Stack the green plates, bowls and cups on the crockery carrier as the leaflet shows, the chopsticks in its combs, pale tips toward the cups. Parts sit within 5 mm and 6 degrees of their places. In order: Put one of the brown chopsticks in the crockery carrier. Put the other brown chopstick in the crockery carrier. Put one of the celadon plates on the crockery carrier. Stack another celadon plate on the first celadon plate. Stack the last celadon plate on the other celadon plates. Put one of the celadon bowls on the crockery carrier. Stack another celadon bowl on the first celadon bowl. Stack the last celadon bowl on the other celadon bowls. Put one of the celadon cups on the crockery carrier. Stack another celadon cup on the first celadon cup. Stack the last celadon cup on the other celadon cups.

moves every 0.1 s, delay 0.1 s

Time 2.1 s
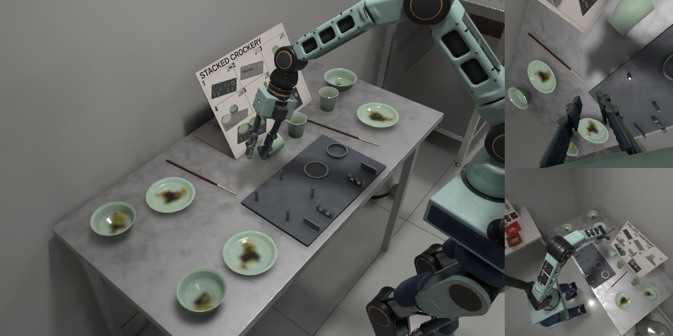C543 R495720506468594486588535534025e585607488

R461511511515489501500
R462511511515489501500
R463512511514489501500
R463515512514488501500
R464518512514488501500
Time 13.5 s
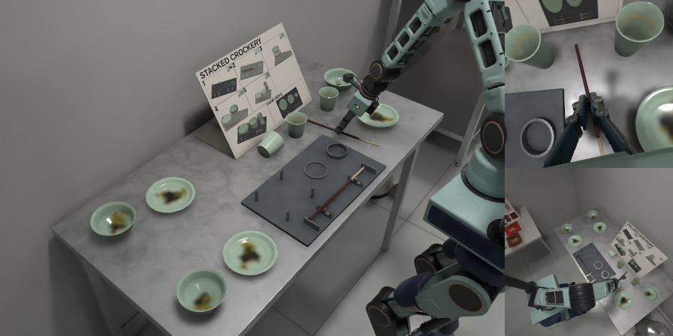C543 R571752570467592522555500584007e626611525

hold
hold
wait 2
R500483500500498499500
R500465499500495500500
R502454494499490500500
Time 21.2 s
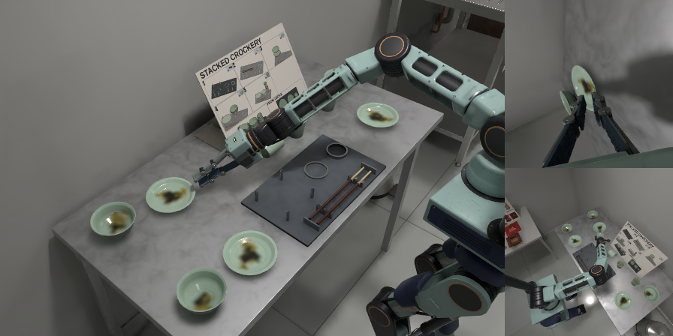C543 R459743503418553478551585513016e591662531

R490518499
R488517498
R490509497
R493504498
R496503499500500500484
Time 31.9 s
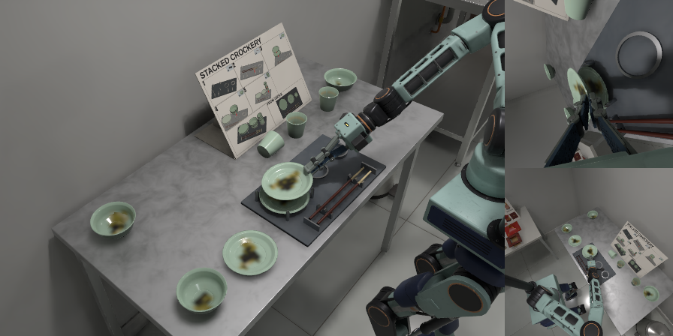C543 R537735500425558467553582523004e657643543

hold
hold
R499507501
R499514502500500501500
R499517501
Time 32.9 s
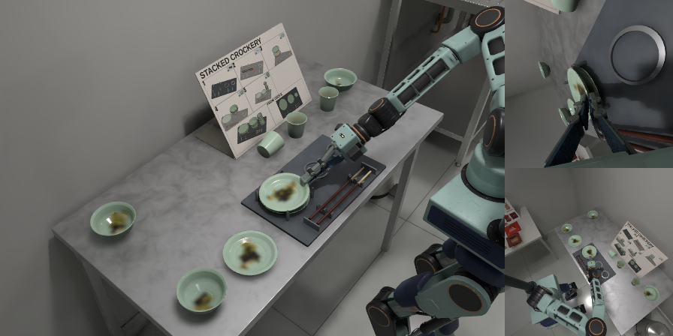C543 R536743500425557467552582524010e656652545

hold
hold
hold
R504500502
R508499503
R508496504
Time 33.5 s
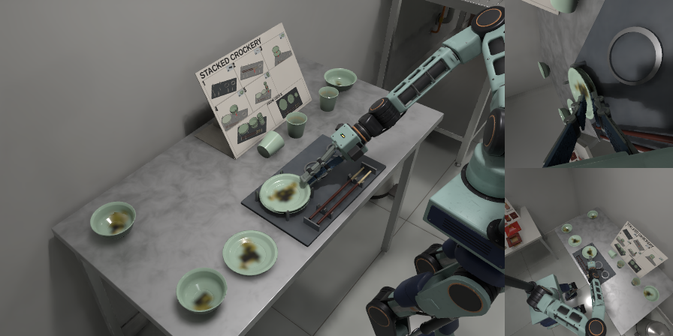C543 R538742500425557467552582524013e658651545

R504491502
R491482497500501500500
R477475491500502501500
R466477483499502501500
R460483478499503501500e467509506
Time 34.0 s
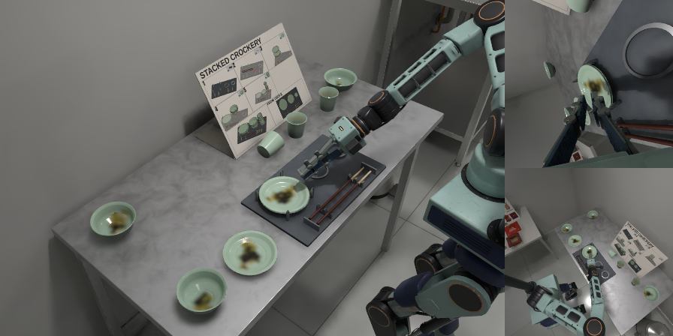C543 R530733497424557468552582522013e653646544

R459488471500504501500e465523508
R465493465500504501503e465531507
R475497458500503502500
R483501452499503502500
R494505450499504502500
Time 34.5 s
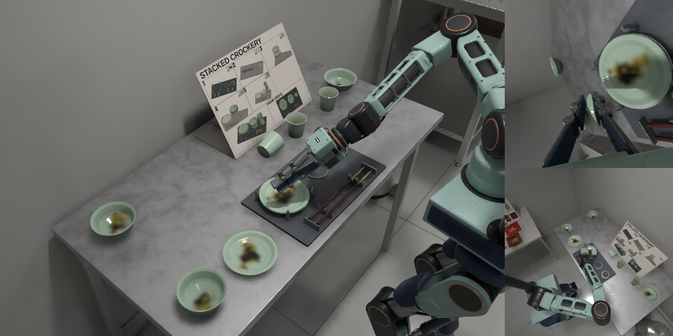C543 R513730477421555473552583518016e633662547

R504509451500504502500
R510515452500503502500e475558492
R513521456499503501500
R509524467499503501500
R506526477e485533487
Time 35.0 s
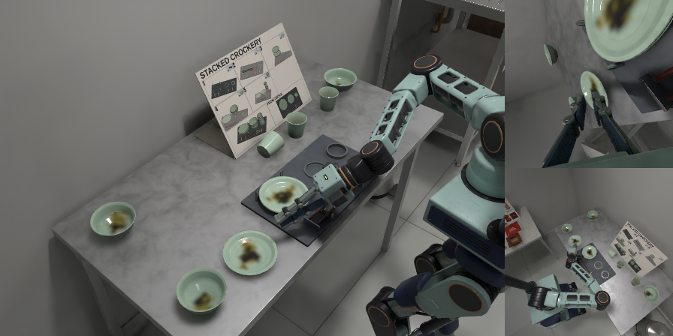C543 R517739453418553478551585514016e619690543

R503517489500501500500e491513494
hold
R500501500
hold
hold
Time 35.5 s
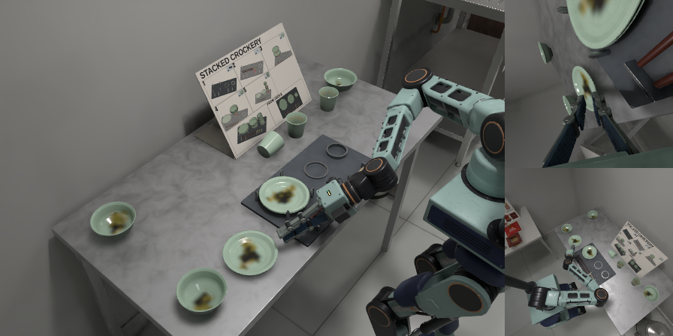C543 R518743450418553478551585514016e617694541

hold
R494510498e492499498
R488519496e484499495
R487517496e485501495
R490510497
R493504498
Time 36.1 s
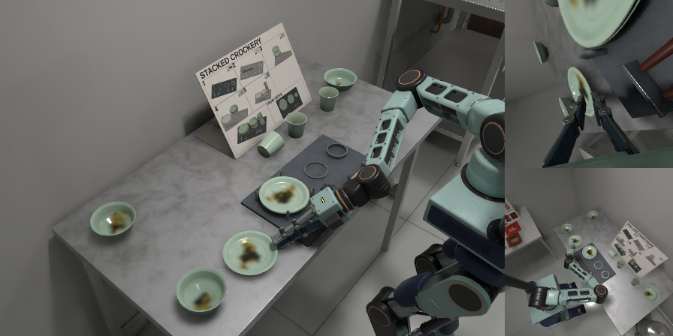C543 R513750449418553479551585514016e611695539

R496501499500500500484
R498501500
hold
hold
hold
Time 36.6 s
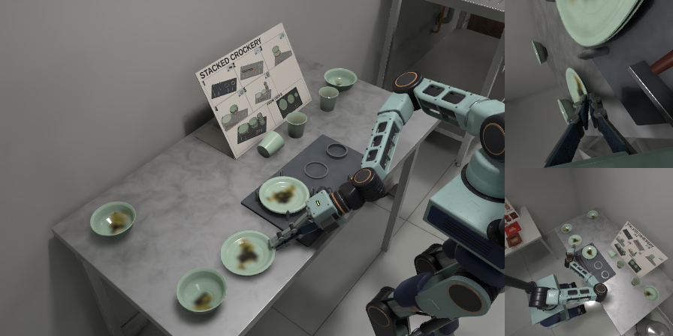C543 R511751448418553479551585514004e610695538

R501484501500499500500
R502468503
R506460512500498499500
R510460522500497499500e525452516
R515467534500496500500
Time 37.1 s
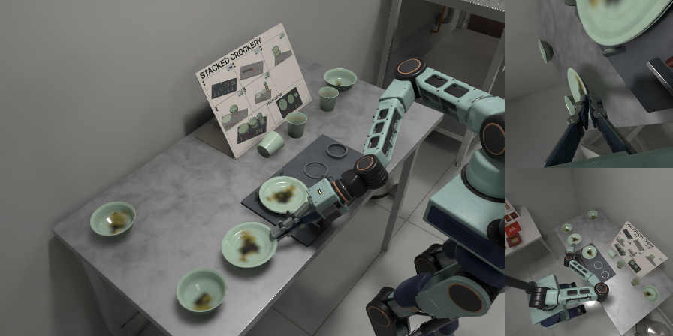C543 R513737452420555477552584515004e614677543

R519479540500496500500
R520488544500497500500
R521494546501497499500
R521499546501497499500
R521503547501497499500
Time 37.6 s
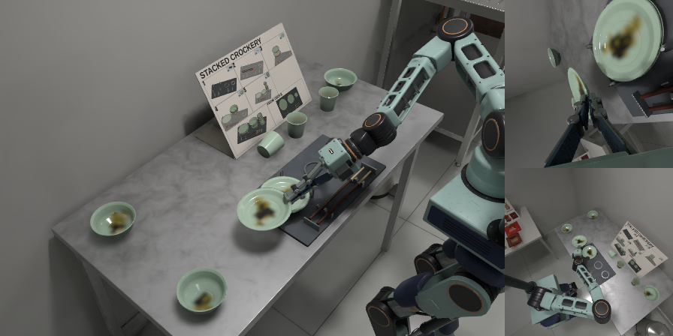C543 R524728475422556471552583520004e643653546

R521507546500497499500
R521510544500497499500
R517514536501498499500
R512516526501499499500
R506511514
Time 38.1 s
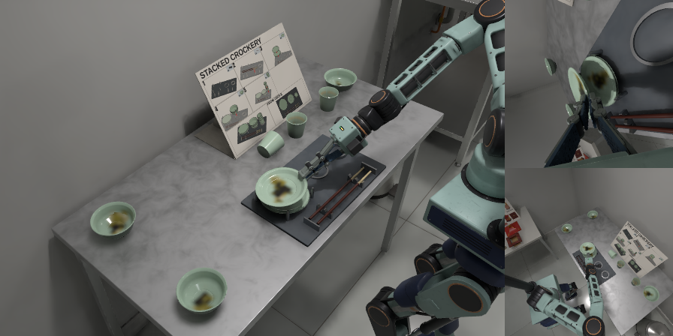C543 R535734497425557467553582523004e656644543

hold
hold
hold
R500505500499499502500
R501510500499499504500
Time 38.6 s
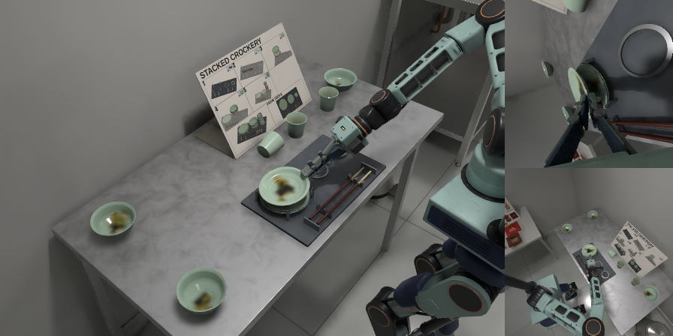C543 R536736499425558467553582523004e657645544

R501512500
R501511500
R500507500
R500504500500500500510
R500501500500500500507
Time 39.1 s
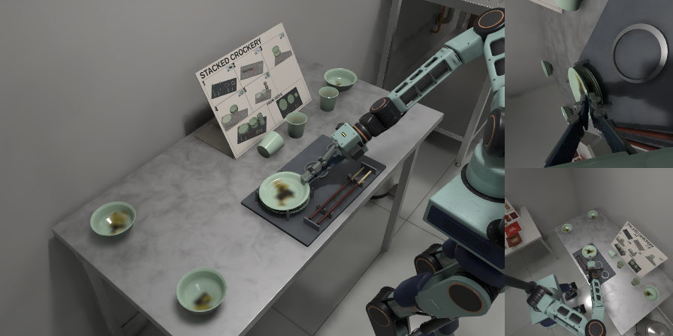C543 R536741499424555466550583523004e659653545

R500500500
hold
hold
hold
R504500501
R507499503
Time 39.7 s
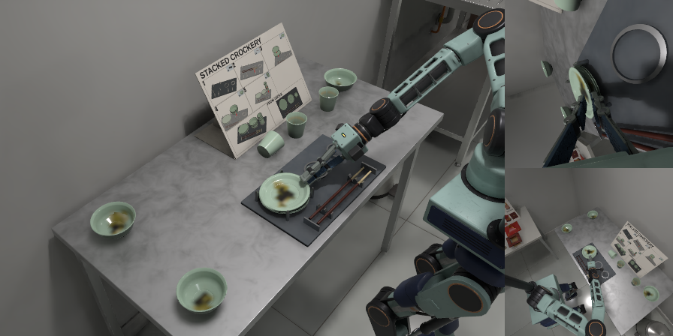C543 R537741500424555466550583523013e659653545

R508495503
R505489501502499500500
R496479491506495499500
R485471479509492499510
R476474469512490499500
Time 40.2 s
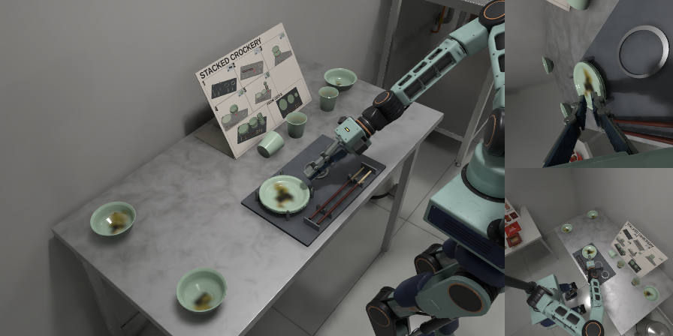C543 R536733496427559466549581533014e655640542

R471480463513488499531
R467486460513488499500
R467490461513489499534
R467492460513488499500
R467494461513489499534
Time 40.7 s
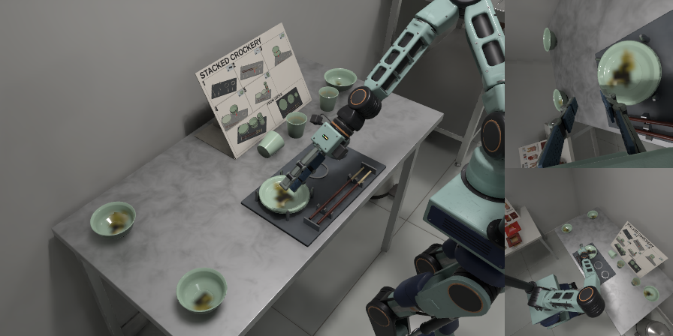C543 R518725475436569466540567562064e621619529

R467496459514489499500
R467497460514489499533
R469498462512489499500
R471499465511490499535
R473500467511491499500
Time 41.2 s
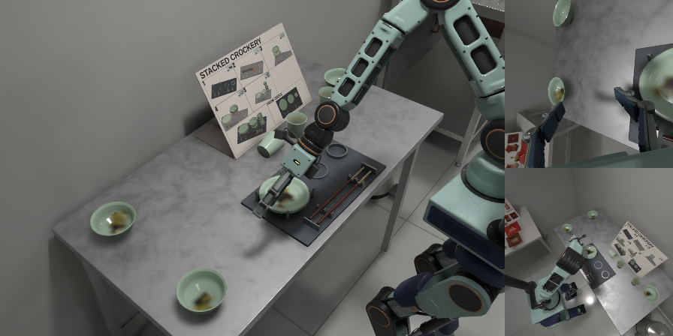C543 R500724454444578471526549583117e594605497

R473501467511491499500
R472501466512490499510
R471502464512490499500
R471503463512490499500e480508436
R470507462513489499500e481516438
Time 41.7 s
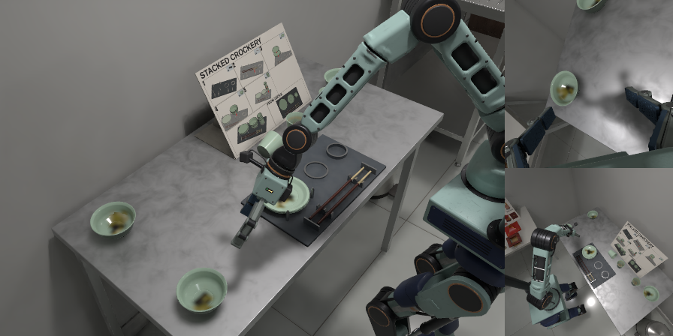C543 R484725435451585478510530595138e580604462

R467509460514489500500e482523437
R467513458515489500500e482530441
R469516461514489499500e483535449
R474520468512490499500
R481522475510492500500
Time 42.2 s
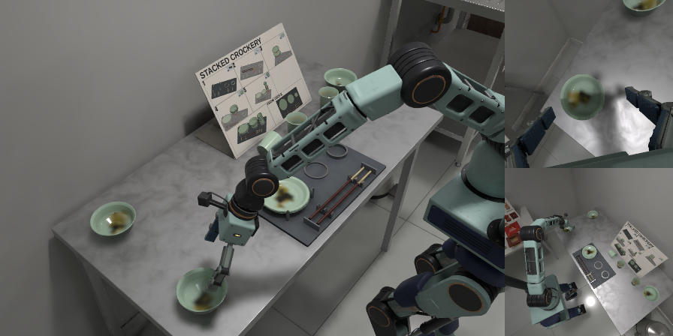C543 R467732414457590491489505599138e570621433

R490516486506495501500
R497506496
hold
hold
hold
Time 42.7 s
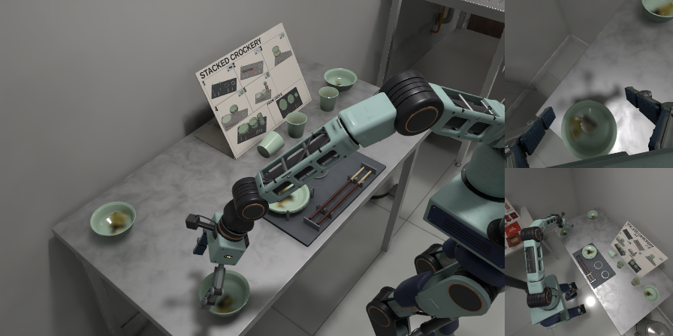C543 R464736411457590494485500599138e568626429

hold
R515497497
R530494495
R535496493
R530503495
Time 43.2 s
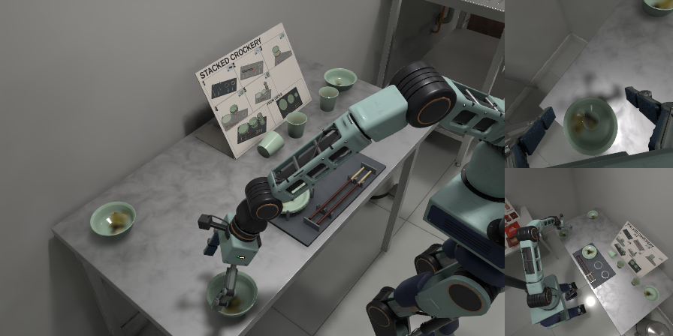C543 R475734409456590493485500599138e574619427

R517505497
hold
hold
hold
R505499500500495499500
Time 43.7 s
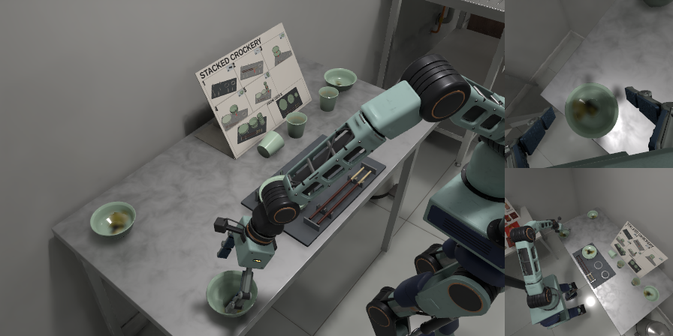C543 R479735408456590494485500599138e576617426

R509498500500490500500
R508498500500488500500
R506501499500489500500
R502501500499494500500
R500500500499498500500
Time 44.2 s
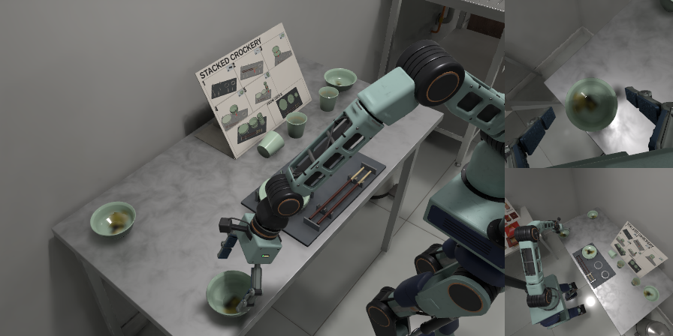C543 R482735408458590486468500595138e575614435

hold
hold
R501510500
R501519500
R500521500
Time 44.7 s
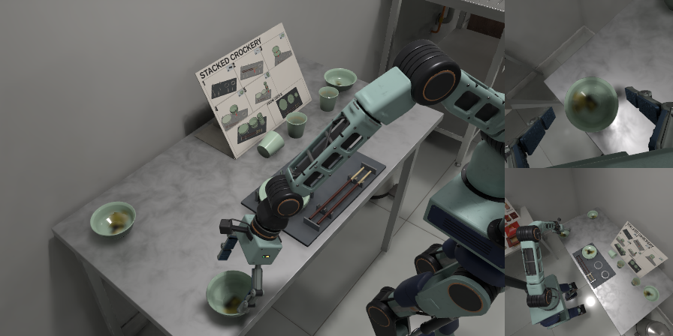C543 R482739408458590486468500595138e573616435

R499516500500500500474
R500510500
R501504500
R501501500
hold
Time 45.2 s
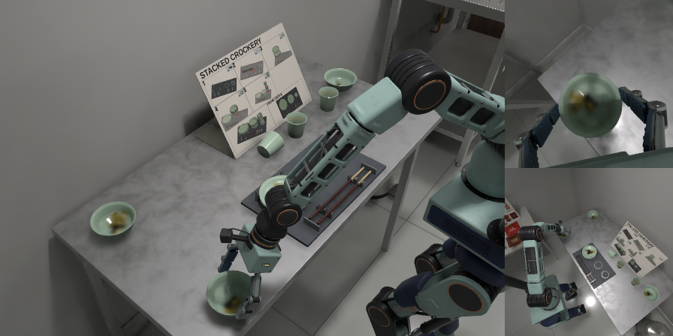C543 R482744408458590486468500595120e571619435

hold
R501485502500501499500
R503469506500503499500
R508460517500506500500
R515464528500509501500
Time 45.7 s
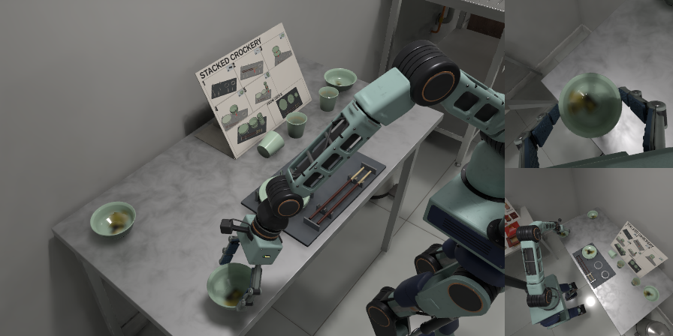C543 R484734411458590488472500596120e576611436

R520472537500510500500
R523480542501509499500
R523487543501509499500
R524490546500510500500
R525493546500510500500
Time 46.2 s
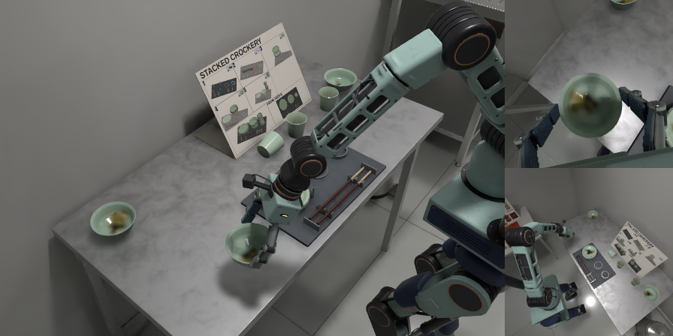C543 R497723434456590496490500600120e589598443

R524495545500509500500
R524497546501510499500
R525498546501510499500
R525499545500509499500
R525500545500509500500
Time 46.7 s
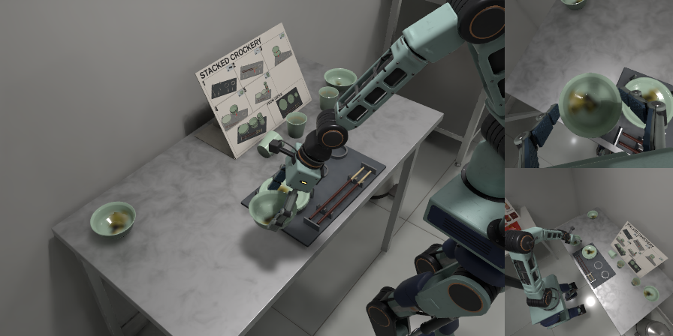C543 R511721459456590504508500600120e597591452

R525501546500510500500
R524502545500510499500
R524502544500509499500
R525503545501509500500
R525504545501509500500
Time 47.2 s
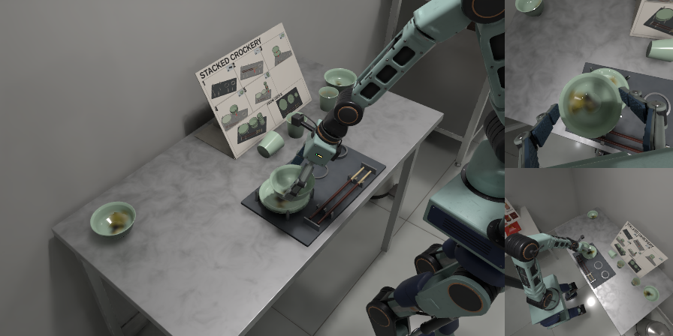C543 R525723484457590511526500597120e603588463

R525506545500510499500
R524507544500510500500
R524509545500510500500
R524512544500509500500
R523516541500509499500
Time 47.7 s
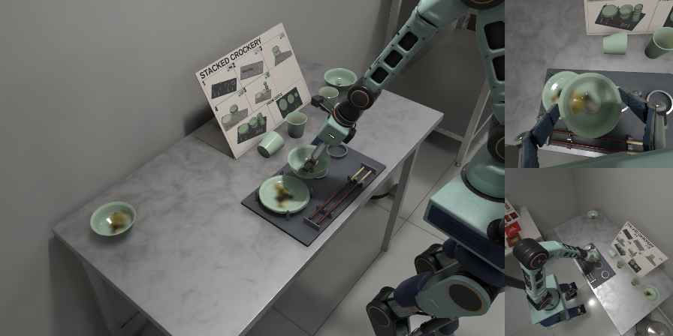C543 R538727509460590519543500590120e606589477

R519518534501508500500
R514518525501507500500
R508512514
hold
hold
